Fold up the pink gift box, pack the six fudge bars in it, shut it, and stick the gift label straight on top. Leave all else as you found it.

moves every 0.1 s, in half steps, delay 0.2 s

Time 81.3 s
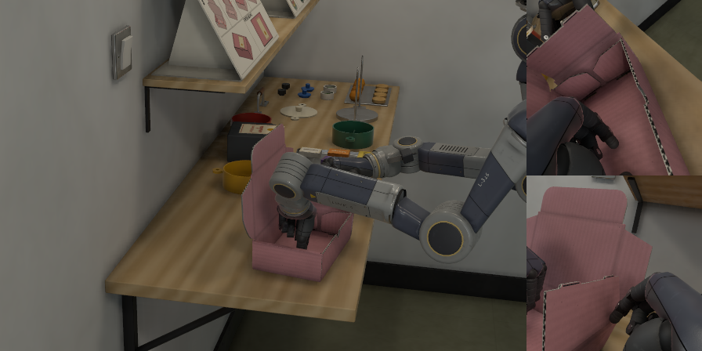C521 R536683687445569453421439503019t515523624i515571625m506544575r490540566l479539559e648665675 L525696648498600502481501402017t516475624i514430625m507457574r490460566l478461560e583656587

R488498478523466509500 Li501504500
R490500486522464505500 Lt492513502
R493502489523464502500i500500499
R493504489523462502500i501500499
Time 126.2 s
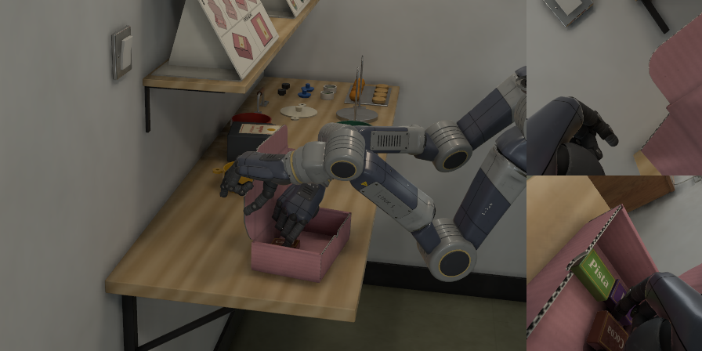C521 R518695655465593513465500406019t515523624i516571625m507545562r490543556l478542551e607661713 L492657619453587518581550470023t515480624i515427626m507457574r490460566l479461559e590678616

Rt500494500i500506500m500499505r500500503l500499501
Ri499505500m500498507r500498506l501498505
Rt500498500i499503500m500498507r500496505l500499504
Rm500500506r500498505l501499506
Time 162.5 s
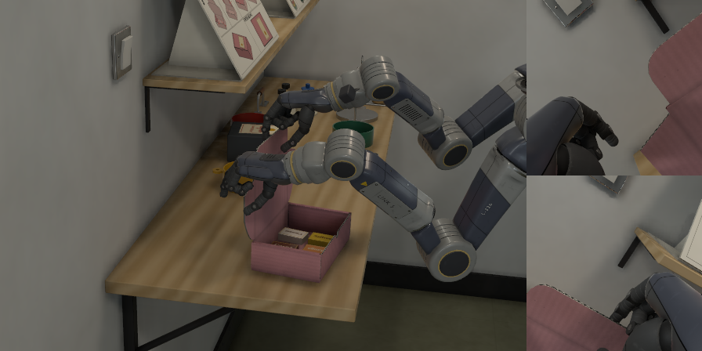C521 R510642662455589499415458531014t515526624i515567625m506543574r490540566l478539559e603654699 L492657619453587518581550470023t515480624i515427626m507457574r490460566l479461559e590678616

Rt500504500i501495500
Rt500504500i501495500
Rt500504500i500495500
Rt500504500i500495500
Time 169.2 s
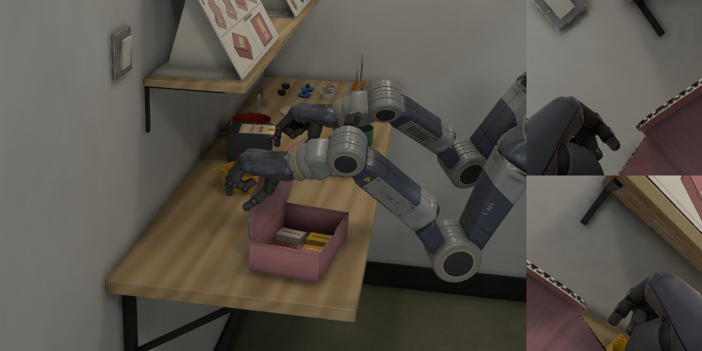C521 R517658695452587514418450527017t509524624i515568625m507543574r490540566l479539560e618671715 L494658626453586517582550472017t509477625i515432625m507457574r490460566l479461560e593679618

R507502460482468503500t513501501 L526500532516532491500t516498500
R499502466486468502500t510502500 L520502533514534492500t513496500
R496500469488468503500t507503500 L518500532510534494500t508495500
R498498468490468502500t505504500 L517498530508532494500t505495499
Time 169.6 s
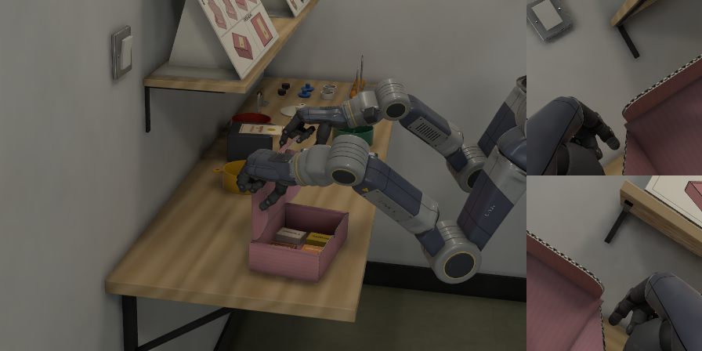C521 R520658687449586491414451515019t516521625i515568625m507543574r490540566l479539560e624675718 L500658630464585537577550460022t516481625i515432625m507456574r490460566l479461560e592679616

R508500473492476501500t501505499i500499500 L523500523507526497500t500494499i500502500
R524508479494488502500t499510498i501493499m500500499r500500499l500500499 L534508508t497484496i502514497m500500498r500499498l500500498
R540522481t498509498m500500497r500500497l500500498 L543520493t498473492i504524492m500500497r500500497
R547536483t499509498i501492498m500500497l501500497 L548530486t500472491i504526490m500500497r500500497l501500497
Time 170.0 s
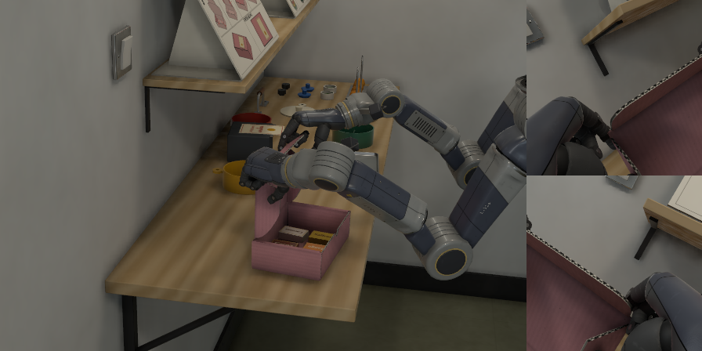C521 R519658681452584475413450499018t518522625i515568625m507543574r490540566l479539560e624675721 L504658636477584550568550447020t520478625i515431625m507456574r490460566l479461560e588676615

R543544484501500497500t500508498i500492498m500500497r500500497 L543540484t502484495i502516494m500500497r500500497
R537546491t501507499m500500497r500500497l501501497 L535546485t503496499i501507498m500500497r500500497l501499497
R529548497t502504500i500498500m500500497r500500497 L528550488t502503502i500502501m500500497r500500497
R522548500t502501500i500500501m500500497r500500497l500500498 L521552493t502506503i499497502m500500497r500500497l500500498
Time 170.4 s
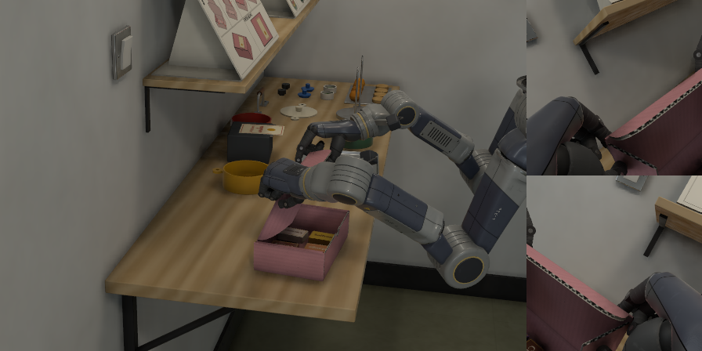C521 R528664677452583473414450498010t516529623i516563624m507543570r490540563l479539557e633680719 L513664634477583551567551447000t515461620i516443622m507456571r490460563l479461557e596681614

R516544502t502500500i500502501m500501498r500501498l500501498 L516546496t501503502i499499501m500500497r500500497l500500498
R512538504t501500500i500502500m500501500r500501500l500501500 L511540495i500500501m500500497r500499498
R508530503t501500500m500500502r500501501l500500501 L507532497t501501501i500500501m500500499l500499499
R504522500i500501500m499500503r500500502l500499502 L504524498m500500501r499499501l500500501
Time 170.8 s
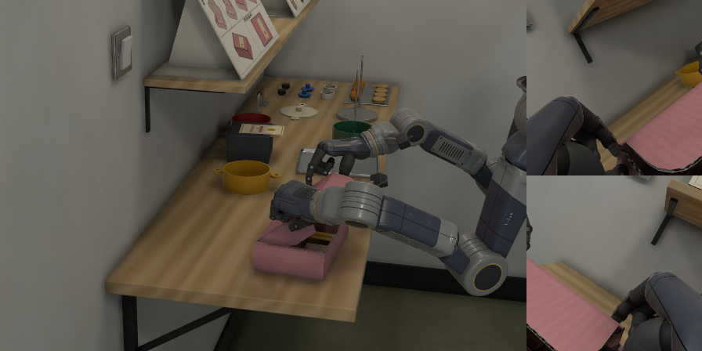C521 R533674676452584473413450498011t516528624i515564625m507544566r490541559l479540554e644684717 L518674631478583551568551446002t514466623i516441624m507456566r490460559l479460553e605685614

R503514501t500501500m499500503r500500502l500499502 L502516499t501501500i500499500m500500503r499499502l500500502
Rm500500503r500500502 L503510501t501501500m500500504r500500503l500501503
Rr500500502l501500502 Lt501501500r500500503
Rt501502500m500500502 Lm499500503r500500503l501501502
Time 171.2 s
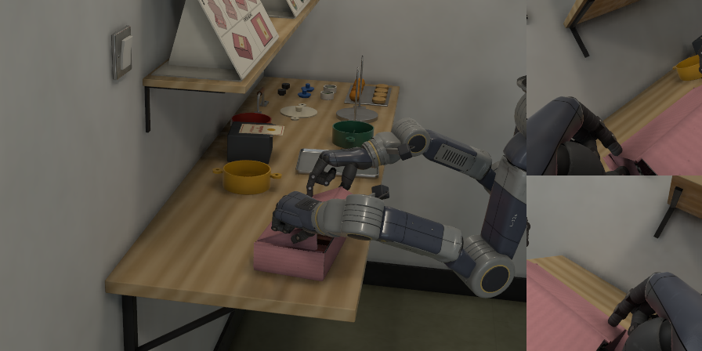C521 R534678677452584473413450498015t515525624i516566625m506544569r490541561l478540556e646685717 L518678631478583551567551446005t514468624i516440625m507456567r490459559l478460554e607685614

Ri499500500r500500501 Lr500500502
Rr500500501l500500501 Lt501501500i499500500m500500502l501500501
Rm500500501 L490494498497500488500t501503501i499498501r500500501l500500501
L468480496492498471500t501510501i499490501m500500502r500500502l500500502
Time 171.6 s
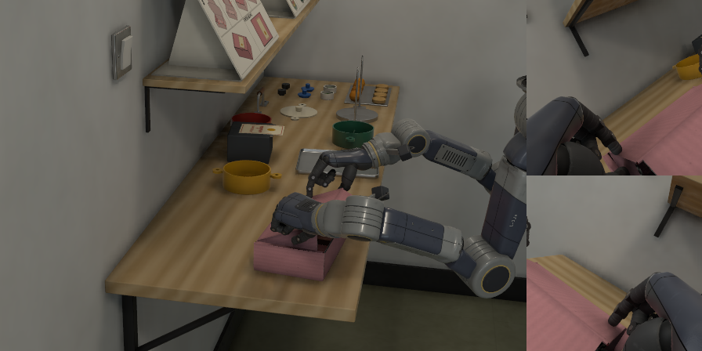C521 R534679677452584473413450498016t515525625i515567625m506544571r490541563l479540558e646685717 L518678631478583551568551446005t514468624i516439625m506457571r490459563l479461557e607685614

Ri500499500 L452468494489494459500t501518501i500482501m500500502
L450464495490494454500t500518500i500481500m500500502r500500502l500500502
L460472502493492453500
L472484512496488454500
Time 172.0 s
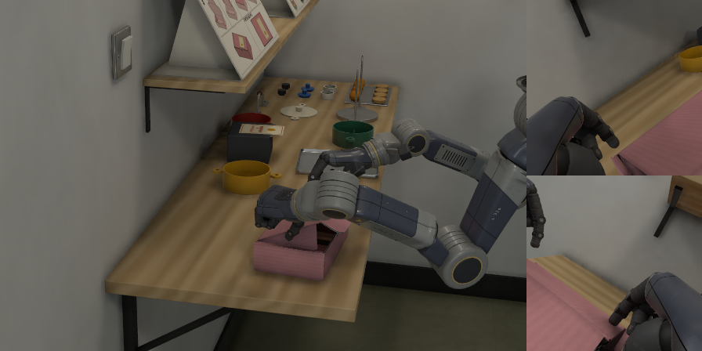C521 R534678677452584473413450498015t515525625i515568625m506544572r490541564l479540558e646685717 L511674630497589546578531446025t515481625i515425626m506457573r490459565l479461559e594680613

Rm500500501 L483496522498486453500
L491504530500486454500
L494508533503486455500
L494510533503484455500
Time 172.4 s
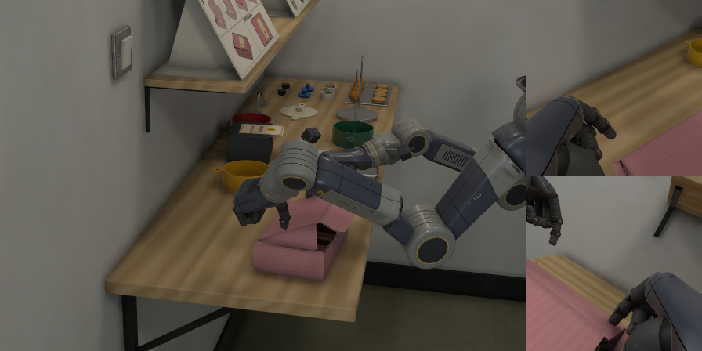C521 R534678677452584473413450498015t514525625i515568625m506543572r490541564l479540558e646685717 L506672633526585545588499452038t515489624i515416626m507457574r490459566l478461560e579670612

L497512534500484454500
L499514535500482454500
L506518534501480456500
L510524535499478457500
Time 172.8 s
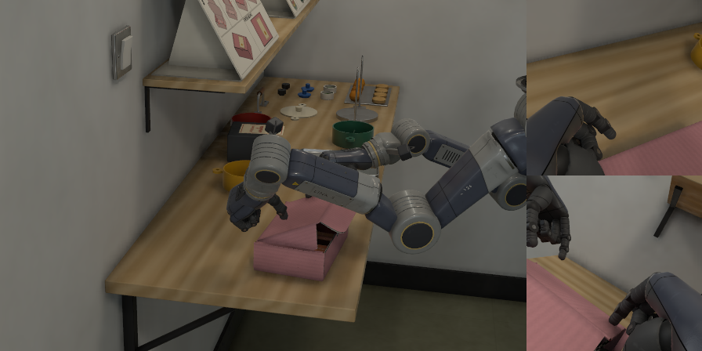C521 R534678677452584473413450498015t514525625i515568625m506543573r490541564l479540558e646685717 L506674641548572551587468463038t515489624i515416626m507457574r490459566l478461560e573664615

L514528529496482460500
L516530517495488467500
L512524508497494477500
L507510501
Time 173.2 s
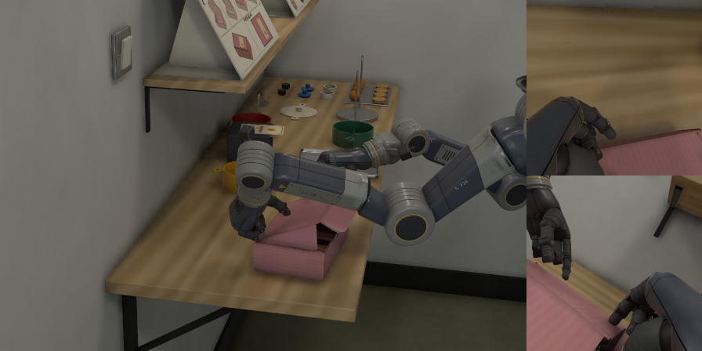C521 R534678677452584473413450498015t514525625i515568626m506543573r490541564l479540558e646685717 L508679648560555558577441475038t515489624i515416626m507457574r490459566l478461560e571661618

Lr500501500
hold
hold
R503484518502502499500
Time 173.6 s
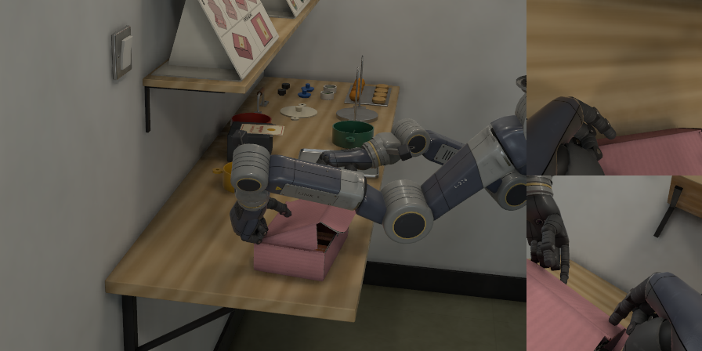C521 R534678677452584473413450498015t514525625i515568626m506543573r490541564l479540558e646685717 L509680648563552558574436477038t515490624i515416626m507457574r490460566l479461559e570660618

R509466537504506500500
R528448540506510500500t500501500r500500501
R553438528506512500500t500499500i500501500m500500501r500500502l500500501
R575436503503514501500i500501500
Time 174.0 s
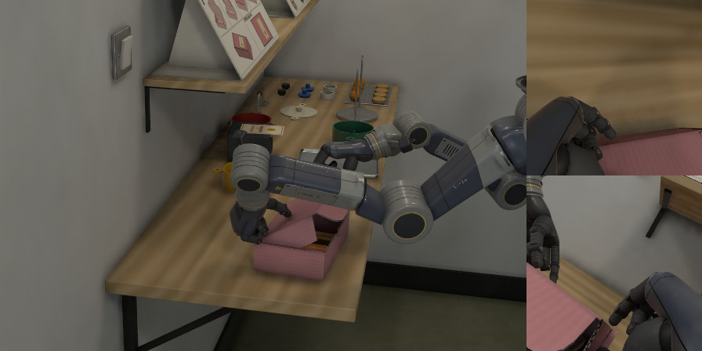C521 R535674682452584477413450500014t515527625i515568625m506543573r490541564l479540558e645685717 L509680648563552558574436477038t515490624i515416626m507457574r490460566l479461559e570660618

R585440475501516502500m500500501e510504494
R577456440503520501500 Lr500499500
R556474410503526501500 Ll500499501
R532490389502528504500
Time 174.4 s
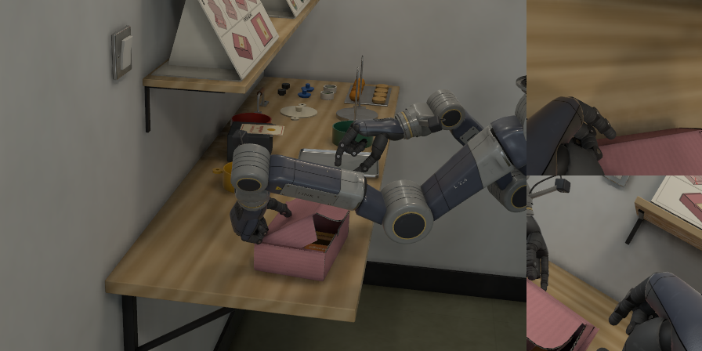C521 R551661680449584484414450509015t515526625i515569625m507543574r490541566l479539559e648686716 L509680648563552558574436477038t515490624i515416626m507457574r490460566l479461559e570660618

R512502382500526504500 Lr500500501
R488512394500518504500
R473518414 Ll500500502
R470520434500502500500
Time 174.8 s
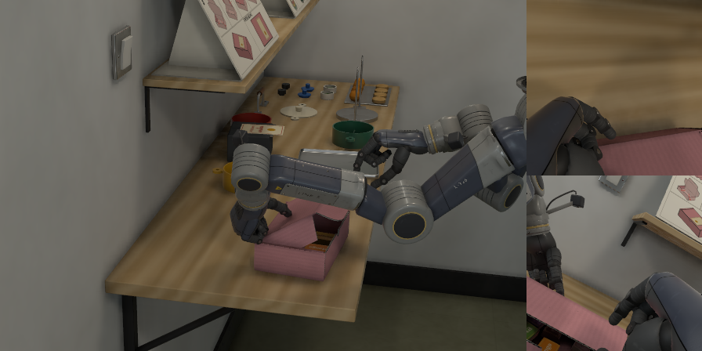C521 R556660657445583495418448524015t515525625i515569625m507543574r490541566l479539559e637683709 L509680648563552558574436477038t515490624i515416626m507457574r490460566l479461559e570660618

R476518452
R486524476 Ll500499501
R493532494
R495538504
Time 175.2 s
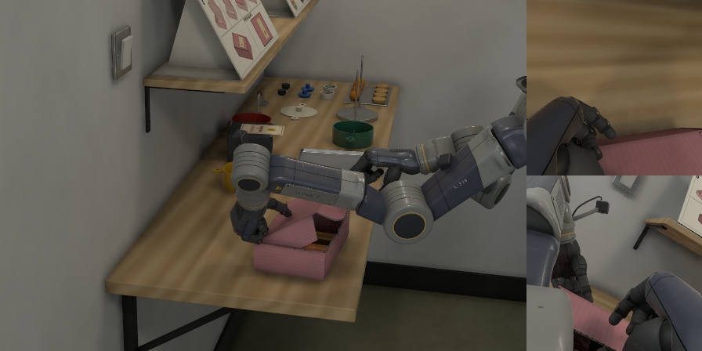C521 R550665644444583496419447526015t515525625i515569625m507543574r490541566l479539559e628678701 L509680648563552558574436478038t515490624i515416626m507457574r490460567l479461560e570660618

R493540505
R492540506 L507508501r500500499l499499501
R489536505 L509508501
R487530505 L510508502502500499500
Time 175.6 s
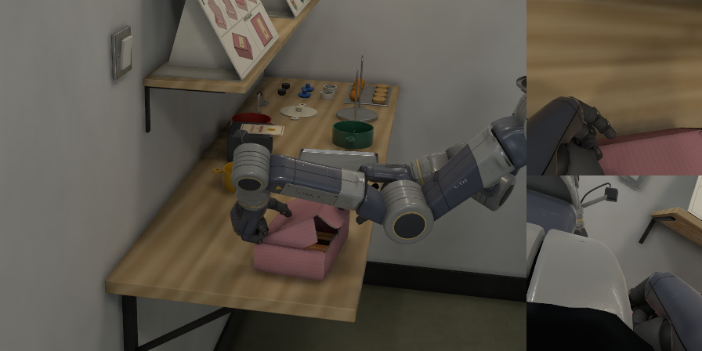C521 R548673644444583496419447526015t515525625i515568625m507543574r490541566l479539559e631679702 L509680648563553558574436478038t515490624i515416626m507457574r490460567l479461560e570660618

R485526506 L512510502503500501500
R483522507i500504501 L513510501505500502500
R483518507i499505501 L513510501507500506500
R487512505i499508502 L515512500508500510500
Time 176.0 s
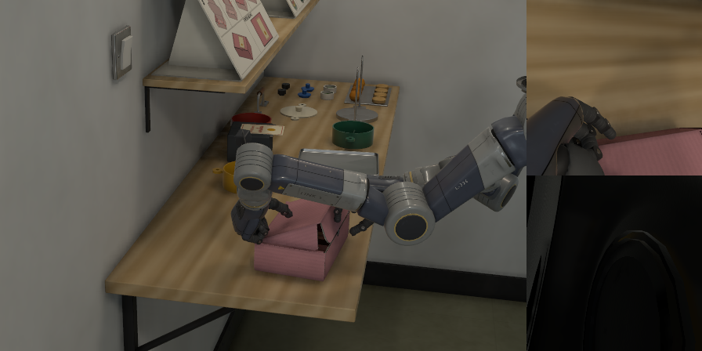C521 R545679645444583496419447526013t515525625i516564624m507543574r490541566l479539559e632680704 L509680648561554557576438478038t515490624i515416626m507457574r490460566l479461560e571661618

R493508505i499509502 L517514499509498516500
R499504503i499509502 L517516499510498520500l500500501
R503502501i499509501 L517518499511500521500
R504498500 L517520499512500523500
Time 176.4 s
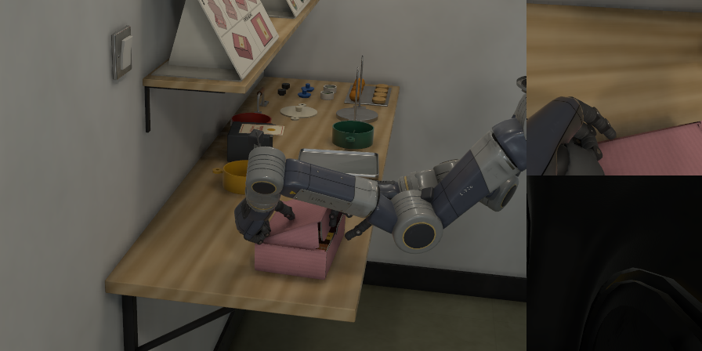C521 R544681646445583496419447526013t515525625i516565625m507543574r490541566l479539559e633681704 L510681647554559560583449475038t517490624i515416626m507457574r490460566l479461560e574665619

R504498500i499510501 L515524500511500526500t496500500
R504496500i498511501 L516524502512500528500t494500500
R504494500 L514526503512500528500t493500500
R506494500i498512501 L512526504512500528500t492500500l499500501
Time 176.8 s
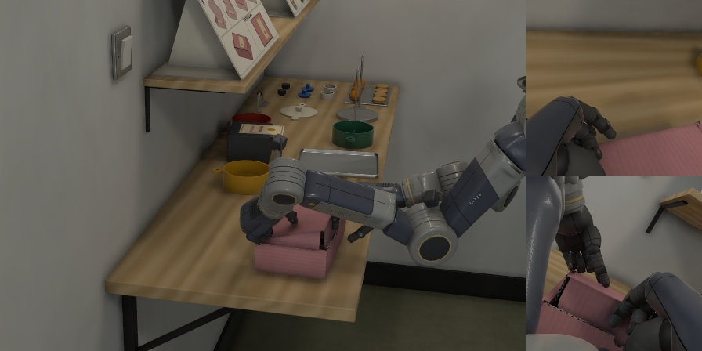C521 R545682645445583496419448526013t515526625i516565625m507543574r490541566l479539559e634681704 L511682647542565564591469472038t520490624i515416626m507457574r490460566l479461560e581671619

R508496499 L510526504511500526500t491500500
R512496497i499507501 L508524503510502520500t491499500
R515492494i501495500 L508524503511502515500
R511490495i501492499 L506522504508502510500l498499502
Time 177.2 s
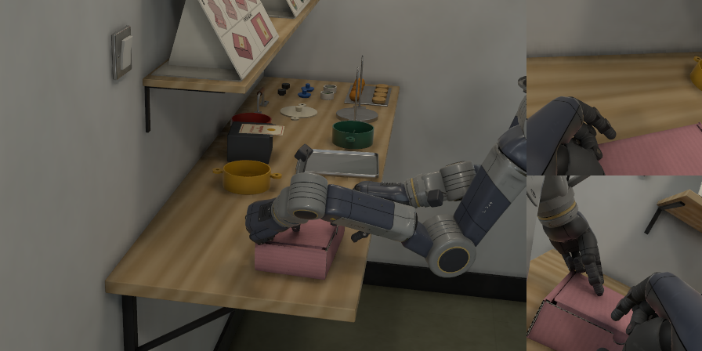C521 R547682645444583496419447526019t515526625i514576626m507543574r490541566l479539559e634681704 L512683647527569568595491472039t517491625i515416626m507457574r490460566l479462559e590677619

R506492498 Lt492498499
R503496501 L505522507504502500500
R501498502i500498500
Ri500499500 Lt490498499
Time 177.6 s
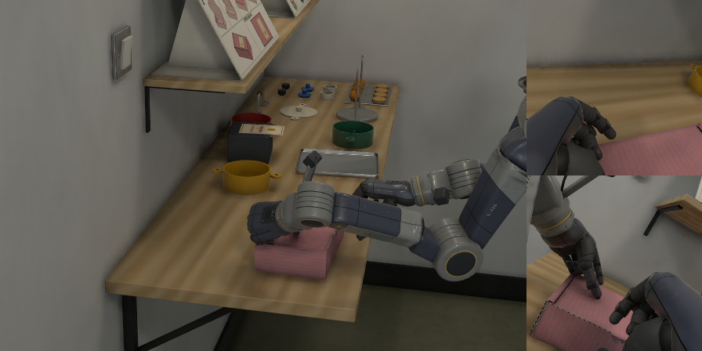C521 R549680644444583496419447526016t515525625i515570625m507543574r490541566l479539559e634681704 L512683646522568570596498471039t518490625i515416626m507457574r490460566l478461560e593679619

Lt489498499
Lr500500501
hold
R497500503 Lt488497500
Lt488497499
R496500502 Lt487497499
R498500501 Lt487497499
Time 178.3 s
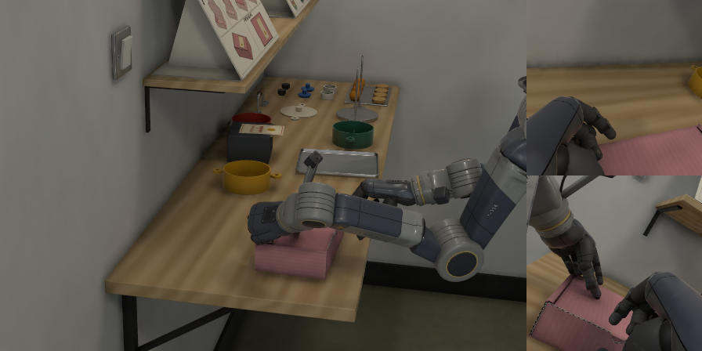C521 R549680644444583496419447526015t515525625i515569625m507543574r490541566l479539559e634681704 L512683647522568570596498472039t517491624i515416626m507457574r490460567l478461560e594679619

Lr500500499
Lt486496499l500499501
R500484504t500504499i500497499 L503512507t495491500i500507500l501500500
R499452507t501516496i502486496m500500498r500500498l500500499 L501492508t497496500i500503500
R497440529501500502500t500504499i500497499m499500500r500499500l500499500 L498472501500508504500t500480498i502517498m500500498r500500498l500500498
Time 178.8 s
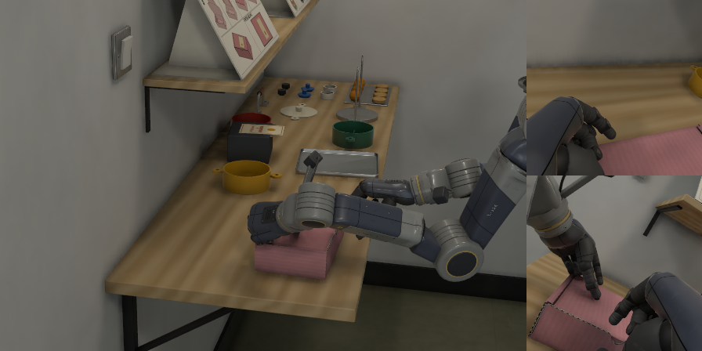C521 R549680644444583496419447526015t515525625i515569625m507543574r490541566l479539559e634681704 L512683647522568570596498472039t517490625i515416626m507457574r490460566l478461560e593679619

R497454571502500504500t501514496i502487497m500500499r500500498l500500499 L497454488497518514500t503464491i504533491m500500497r500500497l500500497
R498474605502500506500t499493502i499505502m500500502r500500501l500500501 L501454476493526520500t505454482i506543482m500500497r500500497l501500497
R497490618503502507500t500504500i500497500m500501500r499500500l501500500 L504468472490528524500t499509502i498490502m500500502r500500502l500500501
R496498621503502507500t499491503i498508503m500500501r500500501l501500501 L502482469488530524500m500500502r500500502
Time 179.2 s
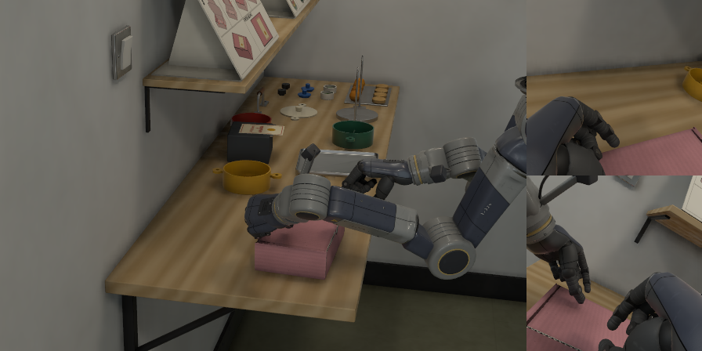C521 R548670652444583496420446526001t516535622i516560623m506543573r491540565l478539559e634681706 L511678646524570568594501465009t516470623i517436623m507457572r490460564l479461558e589677618

R494500620502502506500t500494501r500500501 L500488468488532524500t499522505m500500502r500500502
R494502620500502506500i499505501 L501490467488532524500m500500501r500500501l500500501
R494502622501502508500 L504492468488530524500t500503500
R494500622503500507500 L505492470487530525500
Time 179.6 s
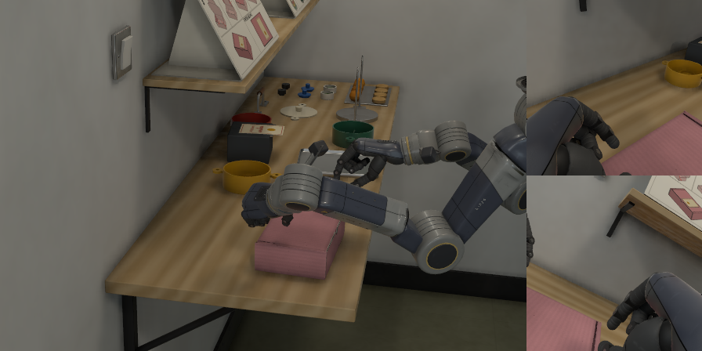C521 R546669678440580498422442525007t515531624i515564626m506543574r490540566l479539559e649686714 L511674639525579556582513445020t515477624i515428625m507457573r490460565l478461559e583673614

R494500622503500507500 L505490470487530525500
R494500622503502507500 L506490467488530522500
R494500622503502507500 L504490468488530522500
R494500622503502507500 L504492468488532524500
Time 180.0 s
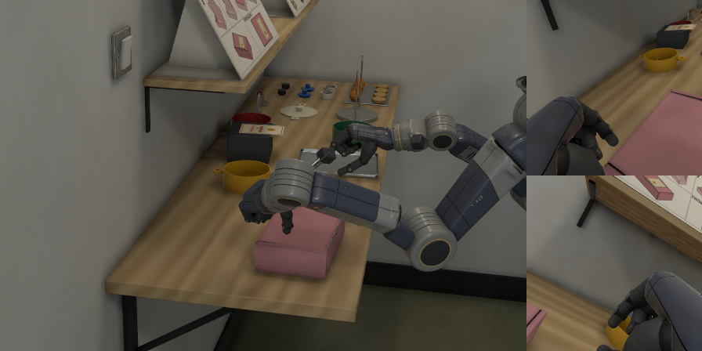C521 R544669704436577500425438525010t515528624i515565625m506543574r490540566l479539560e662688714 L511672631521588542564521426024t515480624i515427625m507457574r490460566l478461559e578669610

R494502622503502507500 L505492470488532524500
R494500620503502507500 L505490470487530525500e489484468
R494500620502500506500 L505488470487530525500e494486455
R495500619502500506500e474494541 L505488470488530522500e498486449
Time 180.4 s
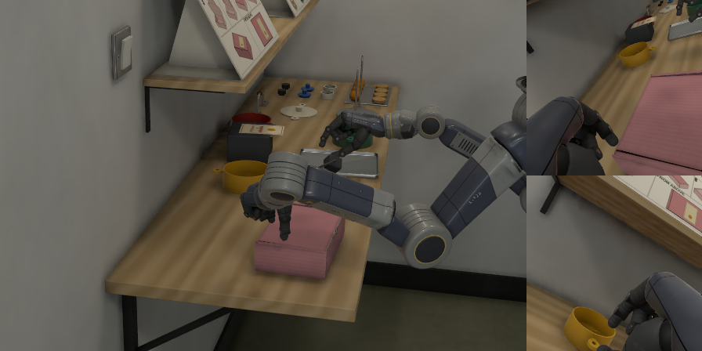C521 R542669735432573503430433524010t515528624i515565625m506543574r490540566l479539560e661688715 L511671623511595529537523410024t515480624i515427625m507457574r490460566l478461560e574665603

R495500619503502507500 L506490472488530522500e501484450
R494500622503502507500 L506492478492522516500e502488462
R494500620503500507500 L504496490497510508500e501494482
R494500620503500507500
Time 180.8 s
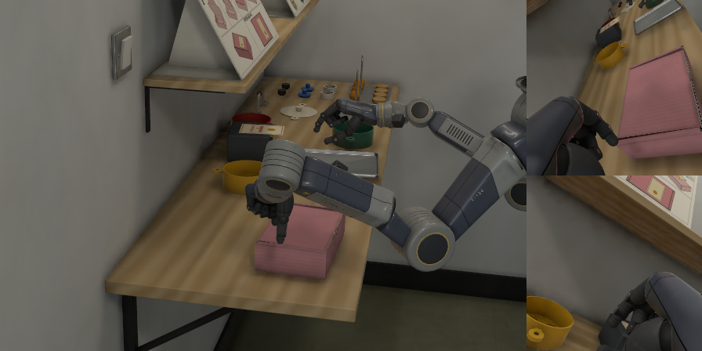C521 R541669758429570504433430523011t515528624i515565625m506543574r490540566l479539560e657687721 L511669616501598519515519403024t515480624i515427625m507457574r490460566l478461560e574662594

R494500620500502506500
R483512605500502506500
R463534578
R453548548502502504500
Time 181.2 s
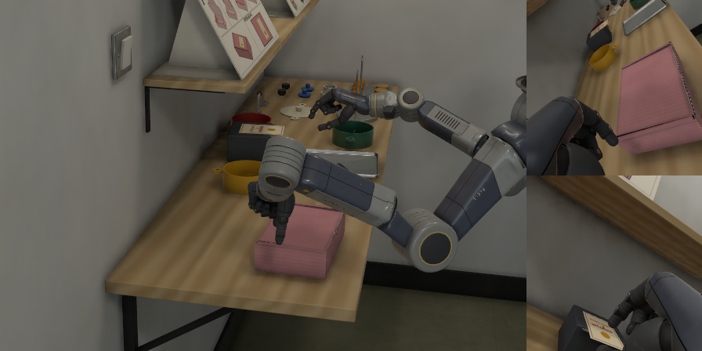C521 R538669787425566506437426523011t515528624i515565625m506543574r490540566l479539560e650681738 L511669615498598517510518402024t515480624i515427625m507457574r490460566l478461560e575662592

R454548519
R468536500
R485516495502500499500
hold
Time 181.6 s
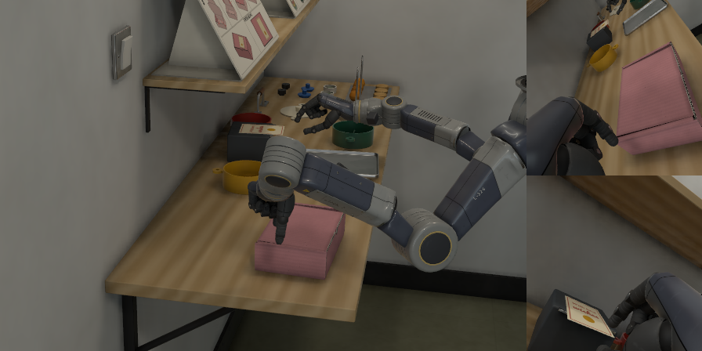C521 R529678797424564506438425523011t515528624i515565625m506543574r490540566l479539560e644678742 L511669615498598517510518402024t515480624i515427625m507457574r490460566l478461560e575662592

hold
hold
hold
hold
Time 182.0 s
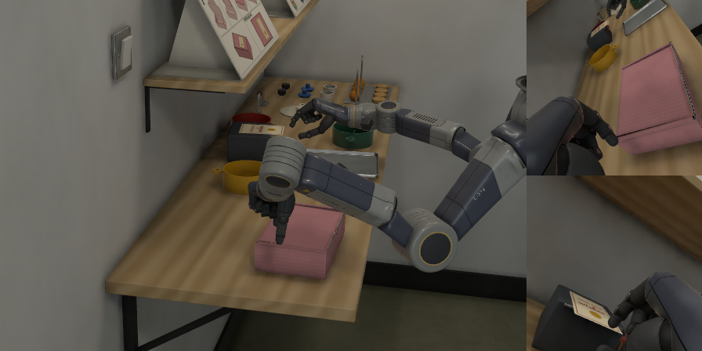C521 R527680797424565507438425522011t515528624i515565625m506543574r490540566l479539560e643677742 L511669615498598517510518402024t515480624i515427625m507457574r490460566l478461560e575662592

R506498498
hold
R504498498
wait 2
R476500499
R451502501
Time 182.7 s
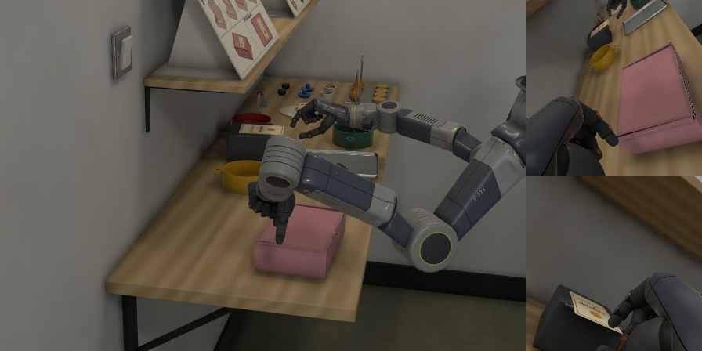C521 R528680796424565507438425522011t515528624i515565625m506543574r490540566l479539560e643677742 L511669615498598517510518402024t515480624i515427625m507457574r490460566l478461560e575662592

R445502503501502502500
R454502504
R475498502
R494496500500500500500
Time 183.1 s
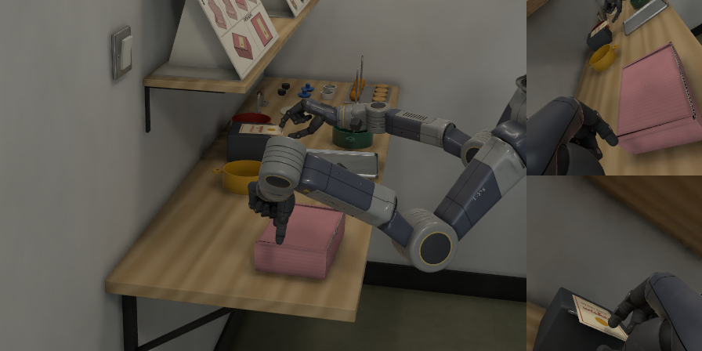C521 R519681797424564507438424522011t515528624i515565625m506543574r490540566l479539560e636674744 L511669615498598517510518402024t515480624i515427625m507457574r490460566l478461560e575662592

hold
hold
hold
hold
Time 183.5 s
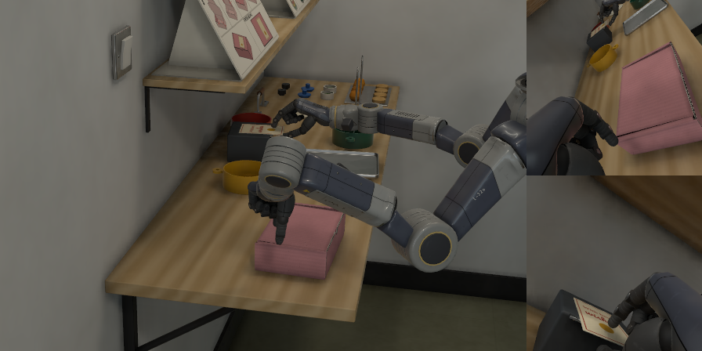C521 R515681797424564507439424523011t515528624i515565625m506543574r490540566l479539560e633672744 L512669615498598517510518402024t515480624i515427625m507457574r490460566l478461560e575662592

Rt500505500i501495500
hold
Ri501495500
Rt500504500i500495500
Ri500495500
Rt500503500i500495500
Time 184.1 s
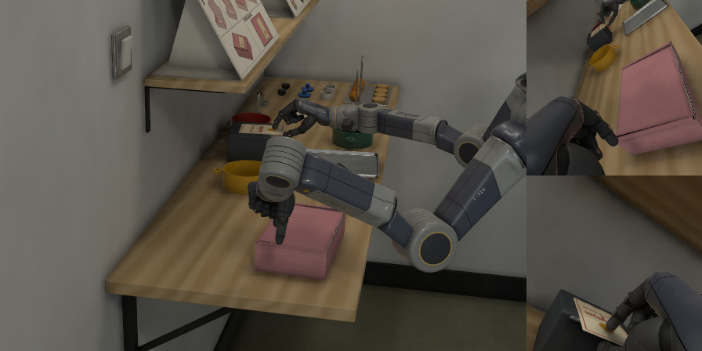C521 R515681797424564507439424523004t515533624i516560625m506543574r490540566l479539560e633672744 L511669615498598517510518402024t515480624i515427625m507457574r490460566l478461560e575662592

Rt500504500i500499500
Rt500501500i500498500
Rt500504499i501493498m500500499r500500499
Rt500509496i502487495m500500497r500500497l500500497
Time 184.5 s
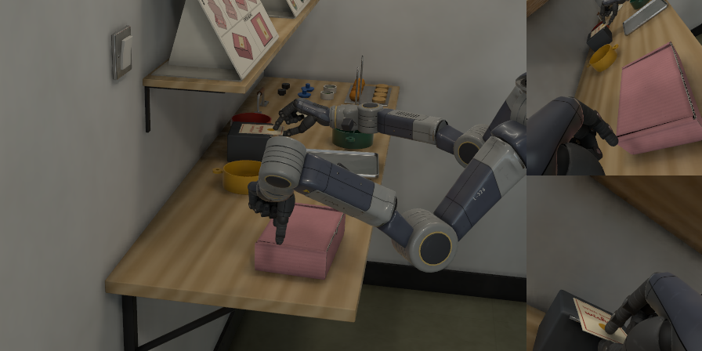C521 R516681797424564507439424522000t515536624i516557626m506543574r490540566l479539560e633672744 L512669615498598517510518402024t515480624i515427625m507457574r490460566l478461560e575662592

Rt501513495i503484494
Rm500500497r500500497
Ri503485494m500500497r500500497l501500498
Rm500500497l501501498
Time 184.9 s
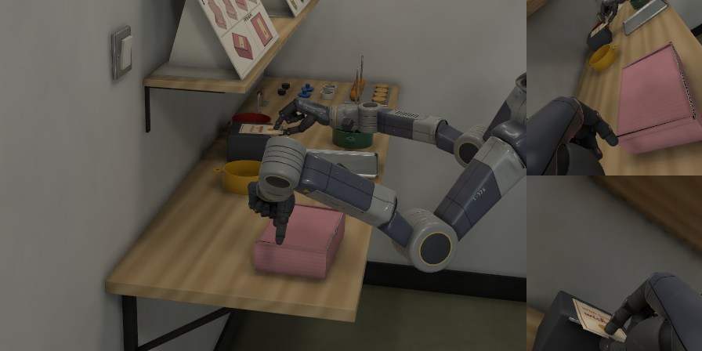C521 R515680797423564507439424522000t515539623i516555625m506543572r490540564l479539557e633672744 L511669615498598518510518402024t515480624i515427625m507457574r490460566l478461560e575662592

R504500498t501508498m500500497r500500497l501501498
R504492498m500500497r500500497l500500498
R506484498m500500497l500500498
R508476499t501508497m500500497r499501497l500500498
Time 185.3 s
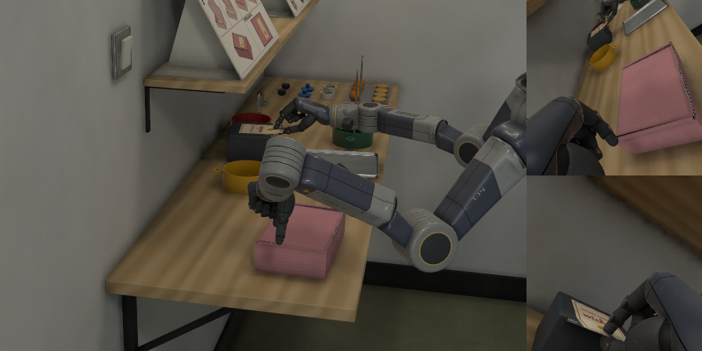C521 R515680797423564508439424523000t516540623i518554625m506543568r491540561l479540555e633672744 L511669615498598517510518402024t515480624i515427625m507457574r490460566l478461560e575662592

R519470499t501509496l500501498
R532464498t502510496i501490496m500501498
R543464495
R560466494m500501499r500501499l500501499
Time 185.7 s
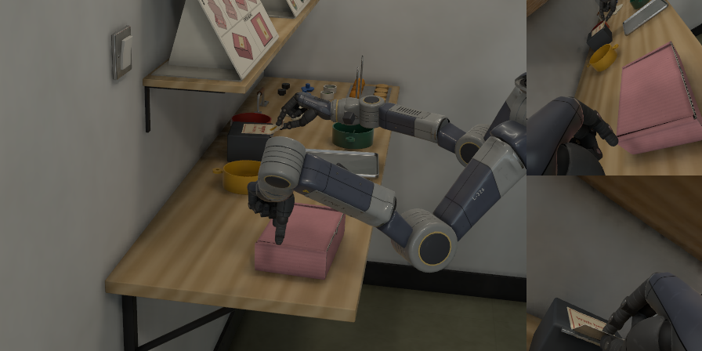C521 R517676797424564508439424523000t515540623i518550624m506543564r490541557l479540552e635672745 L511669615498598517510518402024t515480624i515427625m507457574r490460566l478461560e575662592

R572456490
R576432484
R562430457500500500500
R538452415500502500500
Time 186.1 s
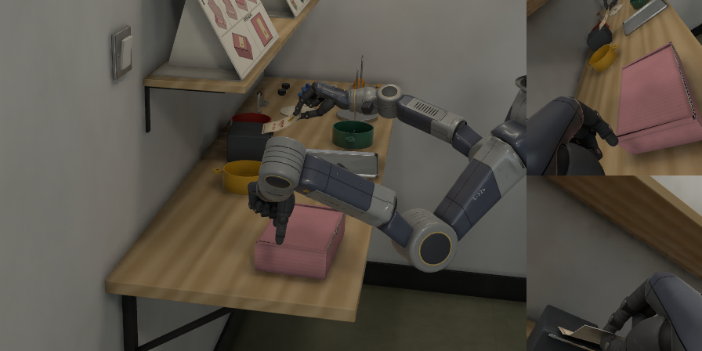C521 R529668795424564508439424523000t515540623i518550624m506545563r490542556l478542551e644677744 L511669615498598518510518402024t515480624i515427625m507457574r490460566l478461560e575662592

R517476385500504500500
R507488371500504500500
R504492370500504500500
R503494373498504501500
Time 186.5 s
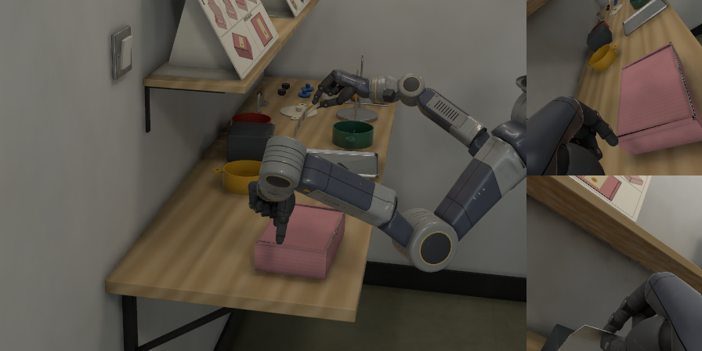C521 R538657779424564509439424524000t515540623i518550624m506545563r490542556l478542551e650682734 L512669615498598517510518402024t515480624i515427625m507457574r490460566l478461560e575662592

R504494375498504501500t503511496r500501500
R505496377500504500500
R507496376500506500500
R507494376500506500500
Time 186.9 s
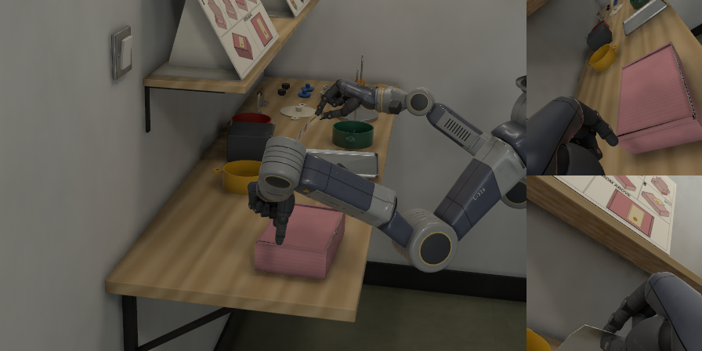C521 R539656751424564512440424526000t515540623i518550624m506545563r490542556l478542551e655687720 L511669615498598517510518402024t515480624i515427625m507457574r490460566l478461560e574662592

R505494377500504500500
R505494377500504500500
R505494377500506500500
R505494377500506500500t504511496
